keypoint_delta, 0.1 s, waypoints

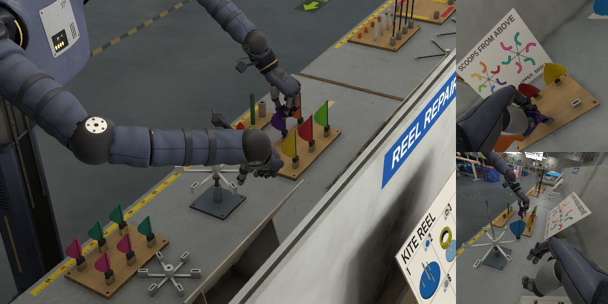R 3 930 1311, -34 90 26, 62 0 79, 33, tips 15 23 124, 24 70 125, 6 70 125, -10 40 66, -21 39 59. L 114 1031 1750, 0 100 0, -83 0 55, 0, tips 15 -41 124, 24 -51 126, 6 -51 124, -10 -40 62, -21 -40 56. Base. Camera 1139, -3 55 83, 100 5 0

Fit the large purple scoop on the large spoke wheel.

R499499500497500496502500503t500500500i500500500m500500500r500499501l500500500 L488437484497501503504501498t501490496i498507497m499504498r500500497l500499497 B500500500
